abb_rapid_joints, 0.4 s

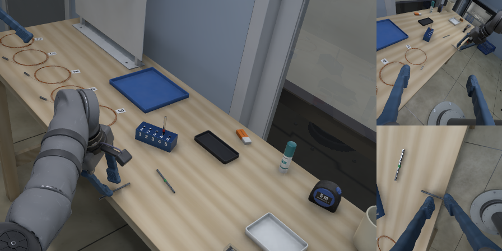R joints 61 30 -75 101 82 -100 -36, 564 -78 36, 30 8 -95, -67 -69 -27, 21. L joints 6 122 -40 136 28 19 -121, 400 311 220, 54 -62 -57, -63 -75 21, 124. Camera 367 -788 770, 38 71 -59, 92 -38 13
T_ROB_R: MoveAbsJ [60.6,29.5,-74.7,101.5,81.6,-100.3,-35.6], vmax, fine, tool0;
T_ROB_R: g_MoveTo 21.3;
T_ROB_L: MoveAbsJ [6.5,121.7,-40.5,136.0,27.7,19.0,-121.0], vmax, fine, tool0;
T_ROB_L: g_MoveTo 124.0;

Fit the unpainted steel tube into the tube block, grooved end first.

T_ROB_R: MoveAbsJ [55.1,35.4,-76.4,112.3,61.9,-90.8,-48.4], vmax, fine, tool0;
T_ROB_L: MoveAbsJ [6.4,121.7,-40.4,136.0,27.8,18.9,-120.9], vmax, fine, tool0;
